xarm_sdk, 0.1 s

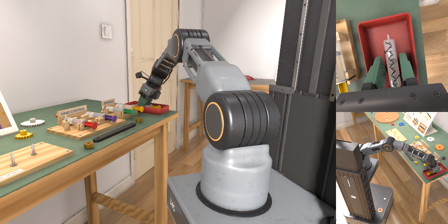R 128 -670 32, 36 -35 -87, -70 -71 0, 30. Base. Camera 325 390 259, -28 -93 -24, -96 28 1
arm.set_servo_cartesian([128.2, -669.6, 32.1, -179.7, -29.9, -44.7])
arm.set_gripper_position(268)
base.move(0.0, 0.0, 0.0)

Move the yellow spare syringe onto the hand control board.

arm.set_servo_cartesian([131.3, -666.8, 67.0, -179.8, -30.0, -44.7])
